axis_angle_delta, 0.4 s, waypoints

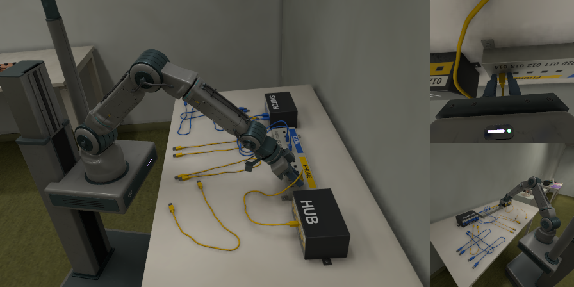R 756 -23 56, 62 10 -78, -21 98 -4, 23. Base. Camera 755 -984 816, -22 81 -54, 97 21 -8

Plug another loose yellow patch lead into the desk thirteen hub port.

position: -4.9 -0.8 6.6; rotation: -0.01 0.17 0.99 6.7
base: 0.0 0.0 0.0
